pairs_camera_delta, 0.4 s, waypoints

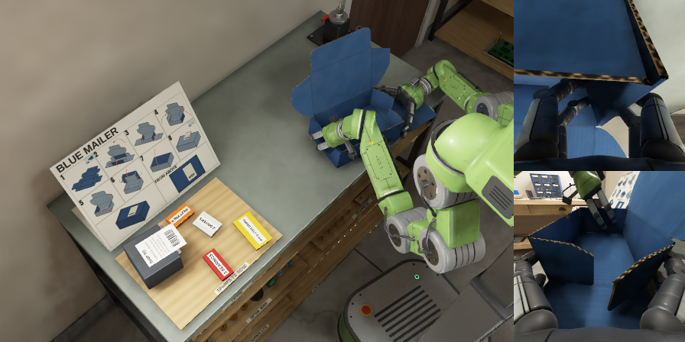R 409 -184 1689, -82 55 -15, -56 -72 42, 126, tips 19 -89 135, 18 89 136, -18 88 137, -18 -92 135. L 206 -106 1628, -31 7 95, -83 46 -30, 30, tips 19 21 146, 18 -25 146, -18 -22 146, -18 17 147. Base. Camera 1338, 0 -55 -83

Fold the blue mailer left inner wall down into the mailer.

R: position x=+0 y=+0 z=+0 rotation rx=+0.1 ry=-0.1 rz=-0.1 thumb thumb_x=+0 thumb_y=+3 thumb_z=+2 index index_x=+0 index_y=-4 index_z=+3 middle middle_x=+0 middle_y=+0 middle_z=+0 ring ring_x=+0 ring_y=-1 ring_z=+0 | L: position x=+0 y=+0 z=+0 grip=-9 thumb thumb_x=+0 thumb_y=-9 thumb_z=-1 index index_x=+0 index_y=+6 index_z=-1 middle middle_x=+0 middle_y=+5 middle_z=-2 ring ring_x=+0 ring_y=-8 ring_z=-2 | base forward=+0 left=+0 turn_left=+0.0
